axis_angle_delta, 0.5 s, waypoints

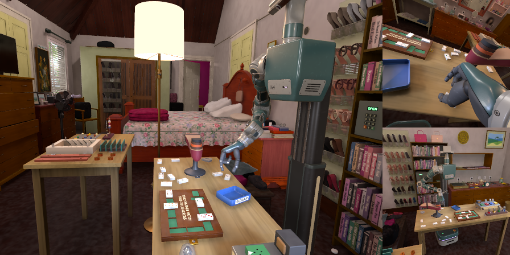R 238 -112 863, 18 26 -95, 94 -34 8, 21, tips 15 22 124, 15 72 126, 6 43 74, -10 40 65, -21 39 59. Base. Camera 698 767 1217, -29 -94 -17, -96 29 3

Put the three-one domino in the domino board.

position: -3.0 -3.8 -1.9; rotation: 0.47 0.12 -0.88 14.5; gripper: 2.1; thumb: 0.0 0.0 0.0; index: 0.0 0.0 0.0; middle: 0.0 0.0 0.0; ring: 0.0 0.0 0.0; little: 0.0 0.0 -0.1
base: 0.0 0.0 0.0
